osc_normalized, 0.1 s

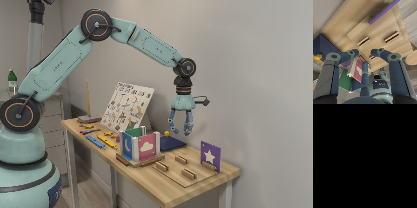R 528 86 147, -1 1 -100, -61 -79 0, 34, tips 0 -25 146, 22 13 147, -21 12 147. Base. Camera 335 -856 462, 9 97 -21, 100 -10 -2

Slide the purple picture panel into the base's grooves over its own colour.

[0.125, -0.085, -0.022, 0.000, 0.000, -0.160, 0.52, 0.000, 0.000, 0.000, 0.000, 0.000, 0.000, 0.000, 0.000, 0.000, 0.000, 0.000, 0.000]
